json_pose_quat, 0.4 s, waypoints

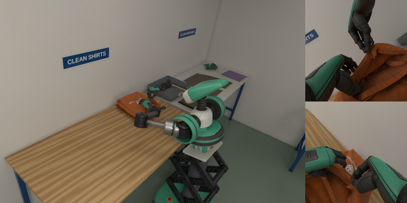R 628 -102 960, 17 21 -96, 86 44 25, 0, tips 16 37 122, 21 44 124, 6 47 125, -13 47 122, -28 49 109. L 628 -29 905, 70 -17 -69, -68 12 -72, 43, tips 15 -18 124, 21 -78 126, 4 -74 125, -12 -73 121, -28 -72 109. Base. Camera -441 1274 1964, 51 -69 -51, -75 -65 11
{"right": {"position": [0.628, -0.102, 0.960], "rotation": [0.017, 0.509, 0.850, 0.135], "gripper": 0.000, "thumb": [0.016, 0.037, 0.122], "index": [0.021, 0.044, 0.124], "middle": [0.006, 0.047, 0.125], "ring": [-0.013, 0.047, 0.122], "little": [-0.028, 0.049, 0.109]}, "left": {"position": [0.628, -0.029, 0.905], "rotation": [0.235, -0.585, 0.710, -0.314], "gripper": 0.043, "thumb": [0.015, -0.018, 0.124], "index": [0.021, -0.078, 0.126], "middle": [0.004, -0.074, 0.125], "ring": [-0.012, -0.073, 0.121], "little": [-0.028, -0.072, 0.109]}, "base": [0.000, 0.000, 0.000]}

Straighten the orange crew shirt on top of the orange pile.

{"right": {"position": [0.628, -0.101, 0.960], "thumb": [0.018, 0.059, 0.112], "index": [0.019, 0.032, 0.117], "middle": [0.005, 0.038, 0.120]}, "left": {"position": [0.627, -0.026, 0.904], "rotation": [0.232, -0.585, 0.712, -0.311], "gripper": 0.029, "thumb": [0.015, -0.024, 0.124], "index": [0.021, -0.069, 0.126], "middle": [0.004, -0.065, 0.125], "ring": [-0.012, -0.065, 0.121], "little": [-0.028, -0.064, 0.109]}, "base": [0.000, 0.000, -0.001]}
